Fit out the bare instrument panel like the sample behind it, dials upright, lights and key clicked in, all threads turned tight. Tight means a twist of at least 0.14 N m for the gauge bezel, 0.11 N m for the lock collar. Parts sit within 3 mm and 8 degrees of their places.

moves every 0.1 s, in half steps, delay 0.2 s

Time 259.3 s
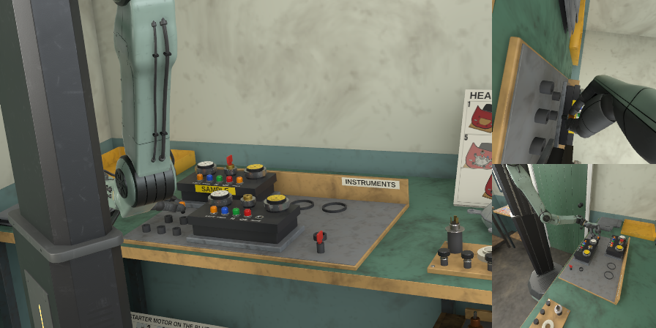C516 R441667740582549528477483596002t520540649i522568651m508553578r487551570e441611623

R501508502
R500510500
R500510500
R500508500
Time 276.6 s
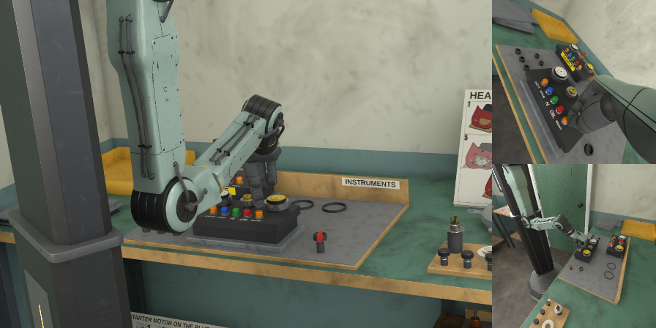C516 R492654695500600500495500600000t519547649i522562650m508551586r487548576e453615595

R499518498i500496499m500501498
R499520498t501510497i501492497m500501498
R499526498t502514495i502487495m500500497r500501498
R499530498t501507498i501495499m500500497
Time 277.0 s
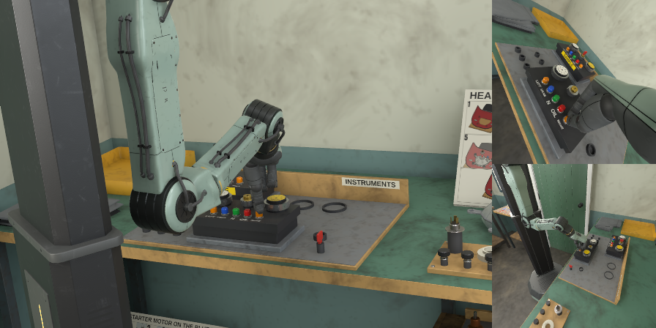C516 R492656695500600501495499600000t519547649i522561650m508552583r487549574e452615594

R499532498t501506499i500499500m500500501r500500501
Rt501507499i500498500m500500504r500499503
Rt501509498i500496499r500499504
Rt502512496i502491497m500501500r500500501
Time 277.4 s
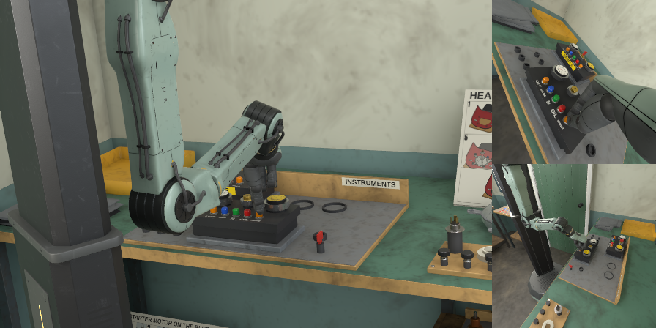C516 R492656695500600502495498600000t519547649i522561650m508552583r487550574e452615594

Rt502513496i502489496m500500497r500501497
R499530498t501506498i500497499r500500497
R499514498t501502499i499502500m500499500r500499500
R501498497t501504499i500501500m500500505r500499504
